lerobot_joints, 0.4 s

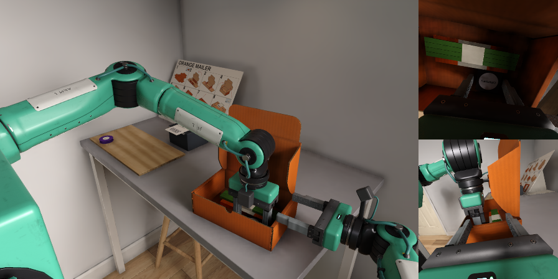R joints 53 43 -59 80 -28 69 -91, 621 -136 81, -15 99 -3, 99 15 0, 80. L joints 99 7 -109 86 -80 73 85, 576 -60 21, 0 1 -100, 17 -99 0, 67. Torso joints 518. Base. Camera 122 -395 525, 62 65 -44, 72 -69 -2
{"right_j1.pos": 53.3, "right_j2.pos": 42.8, "right_j3.pos": -59.0, "right_j4.pos": 79.7, "right_j5.pos": -27.8, "right_j6.pos": 69.0, "right_j7.pos": -90.6, "right_grip.pos": 73, "left_j1.pos": 99.0, "left_j2.pos": 6.9, "left_j3.pos": -108.9, "left_j4.pos": 85.7, "left_j5.pos": -79.8, "left_j6.pos": 73.4, "left_j7.pos": 85.5, "left_grip.pos": 61, "t1.pos": 517.9, "forward.pos": 0.0, "left.pos": 0.0, "turn_left.pos": 0.0}

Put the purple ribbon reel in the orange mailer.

{"right_j1.pos": 53.3, "right_j2.pos": 43.0, "right_j3.pos": -59.5, "right_j4.pos": 79.5, "right_j5.pos": -28.9, "right_j6.pos": 69.0, "right_j7.pos": -91.0, "right_grip.pos": 73, "left_j1.pos": 104.2, "left_j2.pos": 8.3, "left_j3.pos": -105.0, "left_j4.pos": 87.8, "left_j5.pos": -75.6, "left_j6.pos": 78.3, "left_j7.pos": 85.7, "left_grip.pos": 61, "t1.pos": 517.3, "forward.pos": 0.0, "left.pos": 0.1, "turn_left.pos": 0.0}
